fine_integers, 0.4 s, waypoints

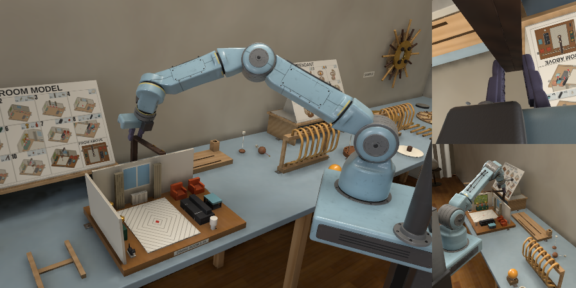R 785 109 222, 36 -14 -92, 56 82 10, 21. Base. Camera 176 1079 702, 30 -87 -40, -93 -35 7
78489,10864,22159,8285,26175,-319,2059,0,0,0

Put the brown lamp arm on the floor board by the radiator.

78477,10631,21800,8224,26131,-519,0,-1,-4,3
